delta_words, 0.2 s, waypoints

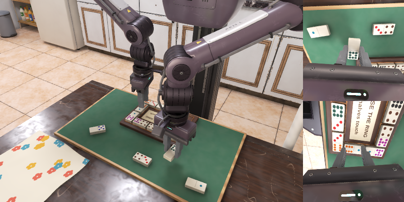R -31 524 727, 0 100 0, -32 0 -95, 37. L 62 522 474, 0 100 0, -79 0 62, 27. Base. Camera 1354, 0 58 81, 100 0 0

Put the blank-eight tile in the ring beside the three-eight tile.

R left 44 down 1 near 29 ccw 9 L right 9 down 1 away 52 ccw 21 close 27 B500500500
